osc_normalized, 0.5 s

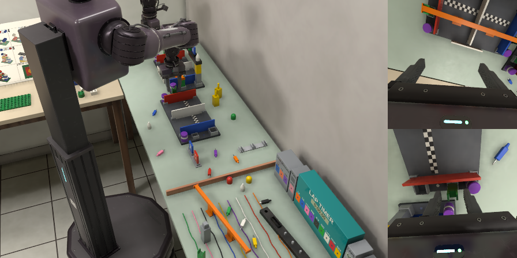R 463 86 857, 0 0 -100, -93 37 0, 44. L 548 348 973, 0 0 -100, -18 -98 0, 110. Base. Camera -514 -1220 1963, 49 59 -64, 75 -66 -3

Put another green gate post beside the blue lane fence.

[-0.259, -0.395, 0.202, -0.029, 0.016, -0.121, 0.19, 0.000, 0.000, 0.000, 0.000, 0.000, 0.000, -1.00, 0.000, 0.000, 0.000]
